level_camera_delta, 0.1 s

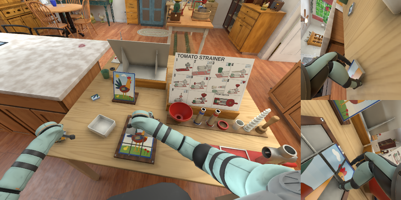R 17 619 401, 28 96 -2, 17 -3 99, 39, tips 12 4 104, 13 73 106, 5 38 52. L -488 631 317, -33 93 -13, 37 0 -93, 31, tips 13 -9 104, 13 -69 105, 5 -37 53. Base. Camera 644, 1 72 69, 100 -1 0

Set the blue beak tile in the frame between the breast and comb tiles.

R500497500500500500503t501497500i500504500m500498506 L500500500500500500485t501488499i501511499m500500500 B500500500
